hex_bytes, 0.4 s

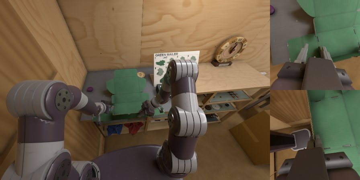R 31 667 358, -60 80 -8, -12 1 99, 7. L -188 616 391, 9 81 57, 97 6 -25, 47. Base. Camera 1614, 0 75 67, 100 0 0

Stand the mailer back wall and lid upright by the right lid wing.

9EC81097F800800800FFE7D965285B98A76B47C4AF800800800
